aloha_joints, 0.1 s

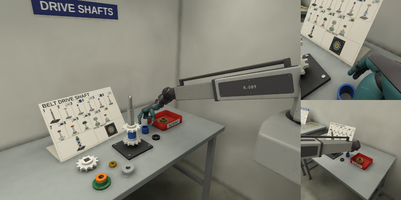R joints -1 72 245 49 -61 -43, 770 168 65, -27 41 -87, 83 56 0, 60, tips 15 10 122, 24 85 123, 6 85 123, -9 31 78, -18 32 70. Torso joints 693. Base. Camera -82 680 560, 79 -51 -33, -55 -84 -1
[-0.019, 1.261, 0.245, 0.851, -1.057, -0.755, 0.65, 0.015, 0.010, 0.122, 0.024, 0.085, 0.123, 0.006, 0.085, 0.123, -0.009, 0.031, 0.078, -0.018, 0.032, 0.070, 0.693, 0.000, 0.000, 0.000]

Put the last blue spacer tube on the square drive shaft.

[-0.020, 1.256, 0.246, 0.853, -1.053, -0.759, 0.65, 0.015, 0.010, 0.122, 0.024, 0.085, 0.123, 0.006, 0.086, 0.123, -0.009, 0.031, 0.077, -0.018, 0.032, 0.070, 0.693, 0.000, 0.000, 0.000]
